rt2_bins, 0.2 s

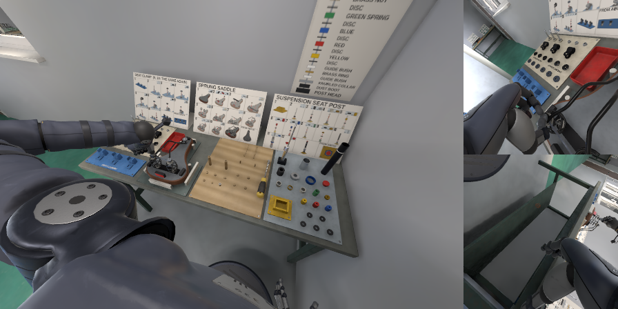R 229 -164 702, 95 -2 -30, -5 98 -22, 96, tips 15 -12 123, 21 106 124, 4 106 125, -13 107 122, -28 104 102. L 318 594 922, 0 0 -100, -6 -100 0, 0, tips 18 -34 108, 19 -54 109, 6 -45 62, -10 -42 56, -22 -42 51. Head 32 49. Camera 117 40 1448, 56 35 -75, 52 -85 0

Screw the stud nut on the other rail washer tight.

0 128 128 128 128 128 128 0 128 128 128 128 128 128 128 128 128 128 128 128 128 128 128 129 129 128 128 128 89 255 128 128 128 128 128 128 128 128 128 128 128 128 128 128 128 128 128
